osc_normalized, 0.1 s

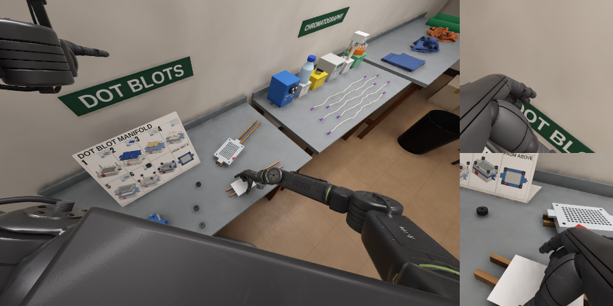R 415 26 34, -38 37 -85, 70 72 0, 61, tips 13 -11 103, 12 89 104, 5 36 62, -8 34 56, -18 33 50. L 424 432 579, 89 9 -45, 12 -99 4, 81, tips 13 10 103, 18 -89 104, 3 -90 105, -11 -90 102, -24 -88 86. Base. Camera 122 17 747, 54 12 -83, 22 -98 0

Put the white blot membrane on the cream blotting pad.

[0.001, -0.001, -0.026, 0.000, 0.000, 0.000, -0.48, 0.000, 0.025, 0.006, 0.000, -0.006, 0.003, 0.000, 0.000, 0.000, 0.000, 0.000, 0.000, 0.000, 0.000, 0.000, 0.000, 0.000, 0.000, 0.000, 0.000, 0.000, -1.00, 0.000, 0.000, 0.000, 0.000, 0.000, 0.000, 0.000, 0.000, 0.000, 0.000, 0.000, 0.000, 0.000, 0.000, 0.000, 0.000, 0.000, 0.000]
